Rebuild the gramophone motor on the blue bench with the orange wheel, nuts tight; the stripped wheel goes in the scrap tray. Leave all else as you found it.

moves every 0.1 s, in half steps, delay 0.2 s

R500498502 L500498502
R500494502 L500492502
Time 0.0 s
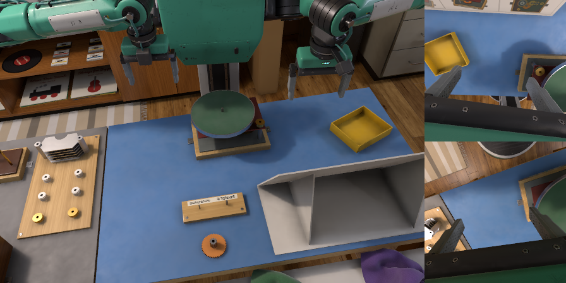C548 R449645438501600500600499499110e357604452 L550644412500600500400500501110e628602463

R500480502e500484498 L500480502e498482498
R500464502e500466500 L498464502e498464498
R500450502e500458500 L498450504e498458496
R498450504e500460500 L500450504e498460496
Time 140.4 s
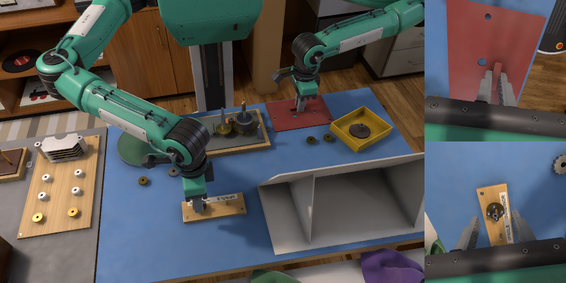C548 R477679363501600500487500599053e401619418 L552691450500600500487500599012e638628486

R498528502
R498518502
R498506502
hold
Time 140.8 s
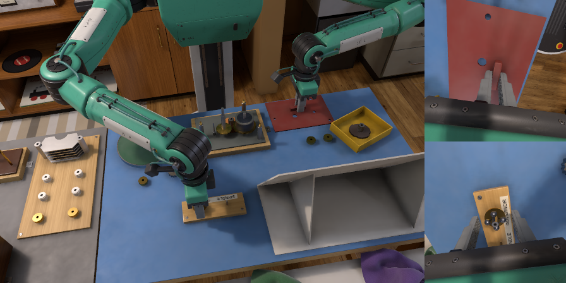C548 R477685363501600500487500599053e401623418 L552691450500600500487500599012e638629486

R498498502500500500460
R498498502500500500460
R498498502500500500461
hold
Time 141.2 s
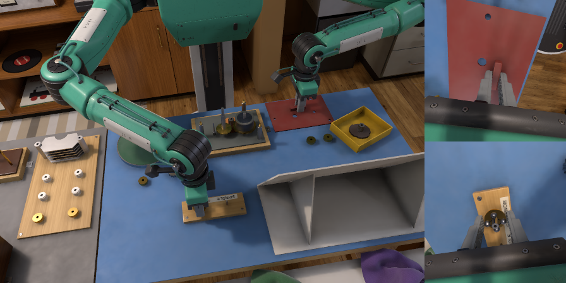C548 R477686363500600500487500599035e401623418 L552691450500600500487500599012e638629486

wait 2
R498494502
R498486502
R500466502
R500444504
R501426510
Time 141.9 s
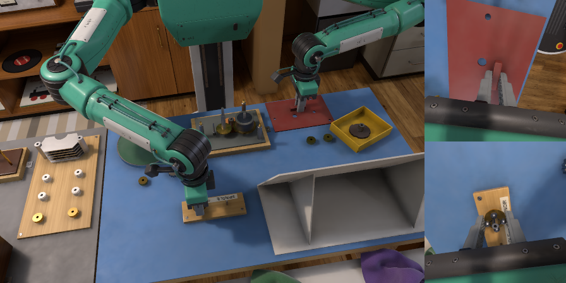C548 R477685363500600500487500599035e401623418 L552691450500600500487500599012e638629486

R501418522e494460499
R506416549e488456502
R511420576e477460507
R514440598e477472507
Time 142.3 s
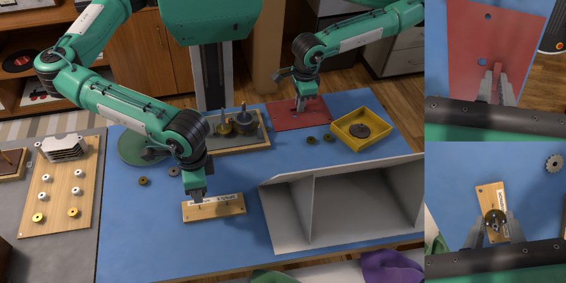C548 R477670365500600500487500599035e399616418 L552691450500600500487500599012e638628486

R516462613e477486507
R517480621e481494506
R517492621e487496504
R517498621e496500501
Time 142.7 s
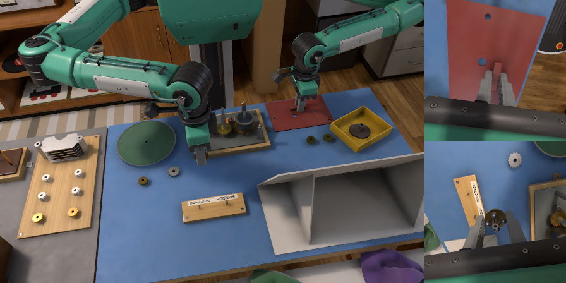C548 R481657385500600499487501599035e394609420 L552691450500600500487500599012e638628486

R518498617e504500499
R515498603e508498497
R510504582e508502497
R507520553500500498500e508514497
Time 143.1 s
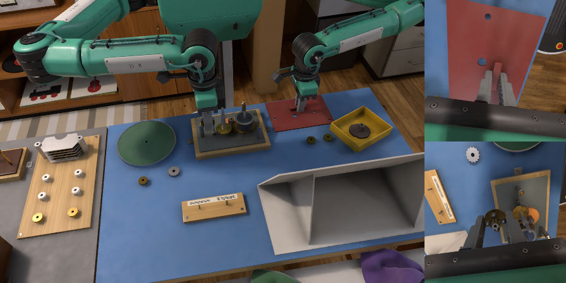C548 R485656413500600500487500599035e393608421 L552691450500600500487500599012e638628486

R504536529e502520498
R500546514
R497544506
R498530502
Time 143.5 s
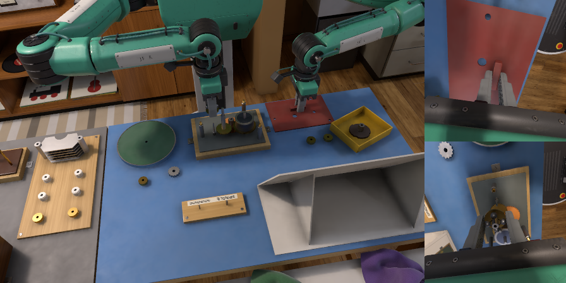C548 R487661423500600500487500599035e393610420 L552691450500600500487500599012e638629486

R498514502
R500504502
hold
hold
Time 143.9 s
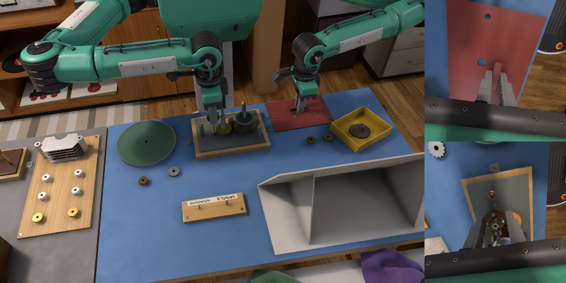C548 R487668423501600500487500599035e393614420 L552691450500600500487500599012e638629486

R498498502
hold
R498504502
R498510502
R498512502
R498508502
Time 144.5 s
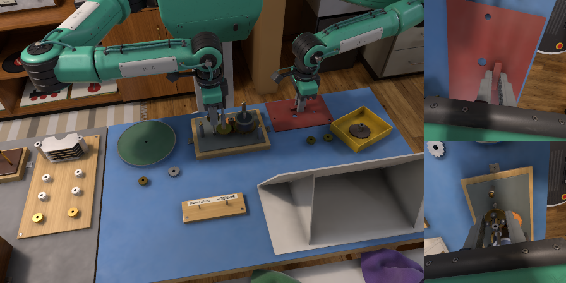C548 R487669423501600500487500599035e393614420 L552691450500600500487500599012e638629486

R498504502
hold
hold
hold
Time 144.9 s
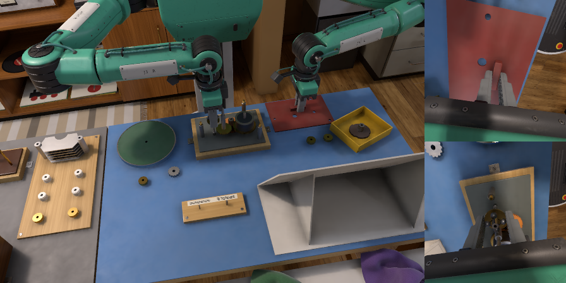C548 R487671423500600500487500599035e393615420 L552691450500600500487500599012e638629486

R500502502
R500510502
R500522502
R500530504
R500530504
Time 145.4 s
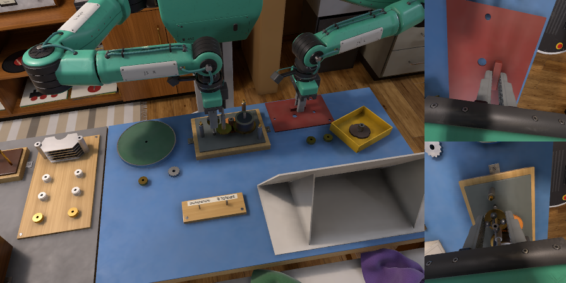C548 R487672423500600500487500599035e393616420 L552691450500600500487500599012e638629486

R500526504
R500516502
R500508502
hold
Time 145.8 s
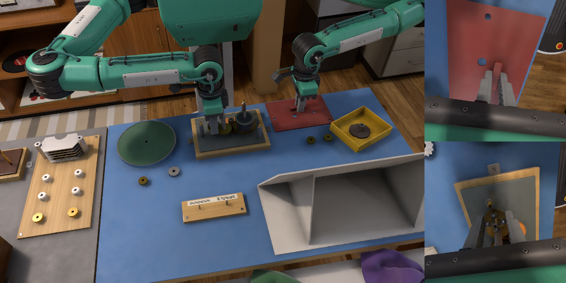C548 R487679423500600500487500599035e393620420 L552691450500600500487500599012e638629486

hold
R500502502500500500518 L498494502
L498484502
R498498502 L498462500
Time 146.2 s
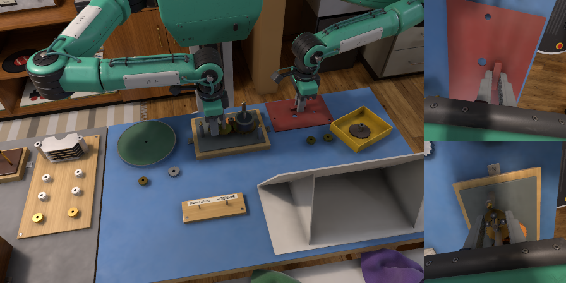C548 R487679423500600500487500599035e393620420 L552691450500600500487500599012e638629486

R498486504 L494438499
R498466504 L482420498
R496448501500500500495 L463406489
R493440495 L434404478
